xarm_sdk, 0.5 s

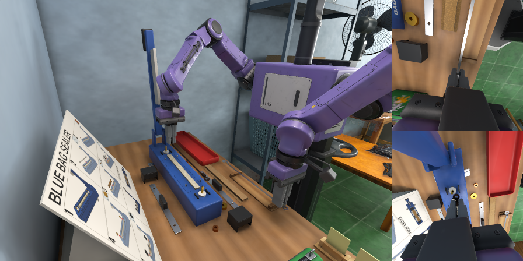R 536 -136 922, 1 0 -100, -100 0 -1, 7. L 366 232 857, 0 0 -100, -100 0 0, 7. Base. Camera 788 493 1231, -46 -81 -37, -87 49 3
right.set_servo_cartesian([536.3, -135.7, 922.2, -179.5, 0.0, -90.0])
right.set_gripper_position(61)
left.set_servo_cartesian([365.6, 232.1, 857.1, -179.9, -0.3, -90.2])
left.set_gripper_position(61)
base.move(0.0, 0.0, 0.0)

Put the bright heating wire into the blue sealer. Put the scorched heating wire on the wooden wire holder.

right.set_servo_cartesian([407.3, -87.1, 909.0, -179.7, -0.1, -90.0])
right.set_gripper_position(0)
left.set_servo_cartesian([483.7, 184.2, 901.3, -180.0, -0.3, -89.7])
left.set_gripper_position(0)
